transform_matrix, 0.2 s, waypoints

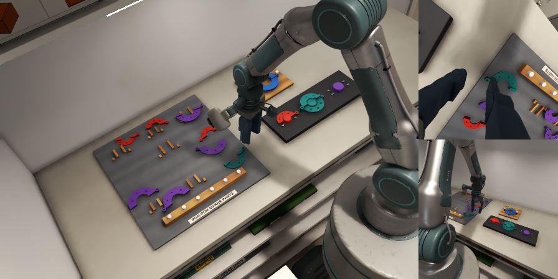R 475 121 66, -5 16 -99, -27 95 17, 40. Base. Camera -143 602 1074, 54 -30 -78, -60 -79 -11
matrix: -0.960 -0.274 -0.051 0.475 -0.279 0.947 0.160 0.121 0.004 0.167 -0.986 0.066; gripper: 0.040
base: 0.000 0.000 0.000

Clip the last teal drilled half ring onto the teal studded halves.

matrix: -0.942 -0.329 -0.072 0.474 -0.337 0.922 0.192 0.150 0.003 0.205 -0.979 0.057
